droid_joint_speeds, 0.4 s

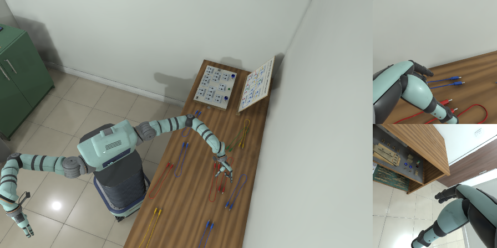R joints -62 56 99 122 132 -89 15, 244 -552 191, -1 -15 -99, 100 -1 -1, 81, tips 13 -10 103, 18 89 104, 3 90 105. L joints 28 84 1 87 103 -52 64, 622 475 107, 37 -59 -72, -85 -53 0, 61, tips 13 11 103, 13 -89 104, 5 -37 63. Torso joints 118. Base. Camera 917 -157 1615, -42 38 -83, 60 80 6

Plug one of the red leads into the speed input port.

[0.00, 0.00, -0.01, -0.01, 0.00, 0.00, 0.00, 0.00, 0.000, 0.000, 0.000, 0.000, 0.000, 0.000, 0.000, 0.000, 0.000, -0.07, -0.08, 0.00, -0.01, -0.06, 0.08, -0.08, 0.36, 0.000, -0.019, 0.002, -0.002, 0.020, 0.002, 0.000, 0.000, 0.000, 0.000, 0.000, 0.001, 0.002]
